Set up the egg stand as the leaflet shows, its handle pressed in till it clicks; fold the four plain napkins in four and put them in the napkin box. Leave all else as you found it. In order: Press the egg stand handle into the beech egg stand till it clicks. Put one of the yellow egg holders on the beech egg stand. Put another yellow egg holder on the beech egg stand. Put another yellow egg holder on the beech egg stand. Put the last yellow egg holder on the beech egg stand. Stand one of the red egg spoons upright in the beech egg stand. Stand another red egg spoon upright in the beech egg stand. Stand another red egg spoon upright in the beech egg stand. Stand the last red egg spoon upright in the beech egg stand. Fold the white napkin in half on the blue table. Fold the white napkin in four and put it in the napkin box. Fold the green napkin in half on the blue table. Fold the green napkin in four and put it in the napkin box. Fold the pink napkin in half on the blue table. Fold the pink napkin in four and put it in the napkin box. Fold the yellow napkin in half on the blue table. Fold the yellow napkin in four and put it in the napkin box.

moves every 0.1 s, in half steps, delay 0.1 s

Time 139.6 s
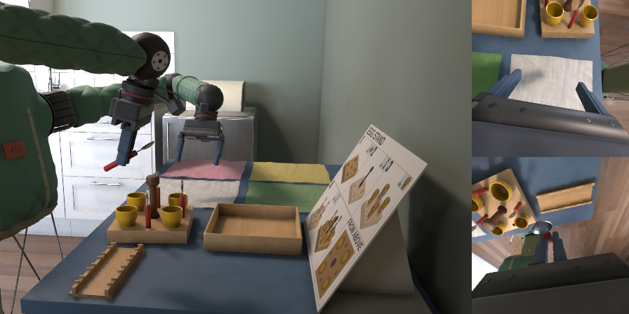C512 R447554470474597502492500400011e368488386 L475578572486582444403500525109e436532723

B494540499
B493546500
B492552500
B492557499
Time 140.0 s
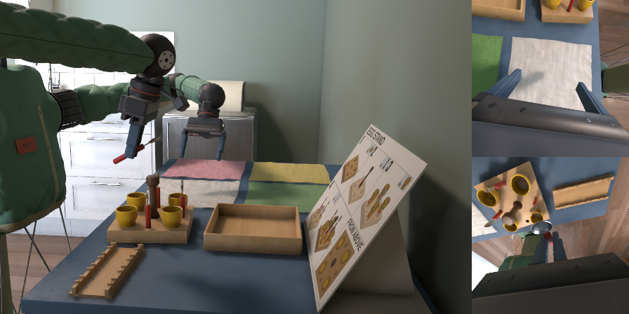C512 R448554488474597502492500400011e369488405 L476578591486582444403500525109e438532742

B492560499
B491564499
B491564499
B490566499
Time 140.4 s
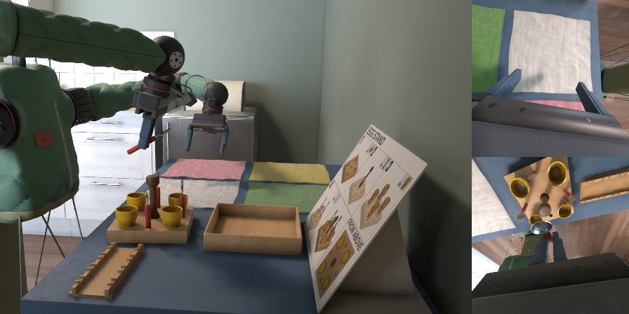C512 R449554514474597502492500400011e371488432 L478578616486582444403500525109e441532768

B490565500
B491563500
B492560499
B492555499
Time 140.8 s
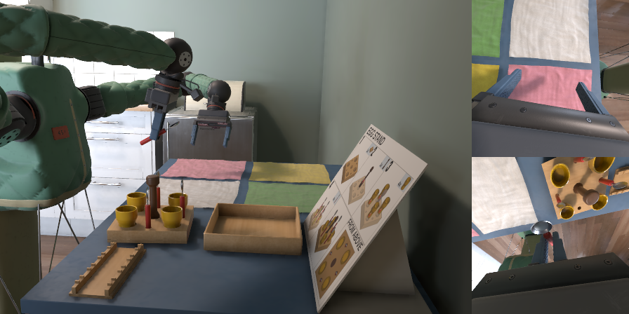C512 R451553542474597502492500400011e372488459 L480578644486582444403500525109e443532795

B493550499
B494543500
B494537500
B495529500
